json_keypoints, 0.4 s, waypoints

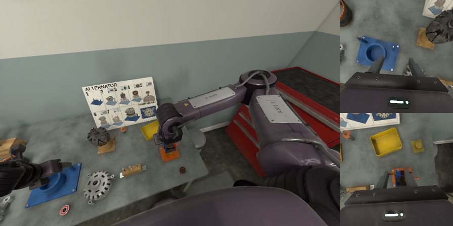R 421 -75 138, 44 0 -90, 0 -100 -1, 43. L 409 392 145, 42 8 -90, 17 -99 0, 70. Base. Camera 130 -6 660, 64 -21 -74, -30 -95 1
{"right": {"points": [368.1, -75.3, 245.8, 421.3, -43.3, 138.4, 421.2, -106.5, 138.1]}, "left": {"points": [358.3, 382.5, 253.5, 416.3, 347.4, 144.8, 400.9, 435.9, 145.1]}, "base": [0.0, 0.0, 0.000]}

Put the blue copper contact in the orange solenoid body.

{"right": {"points": [340.7, -61.9, 228.0, 393.2, -34.6, 120.3, 393.3, -87.8, 120.0]}, "left": {"points": [358.6, 382.6, 253.6, 416.7, 347.4, 145.0, 401.4, 435.9, 145.2]}, "base": [-0.2, -0.2, 0.000]}
